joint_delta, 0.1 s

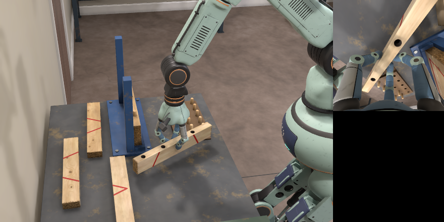R joints -9 33 110 -2 29 63, 442 71 75, 0 0 -100, 60 -80 0, 22, tips 0 -23 147, 12 11 144, -12 11 144. Torso joints 270. Base. Camera 488 1095 876, -2 -83 -56, -100 2 1

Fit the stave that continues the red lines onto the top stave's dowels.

R544480480514540329485t500513495i494492496m506492496 B500500500
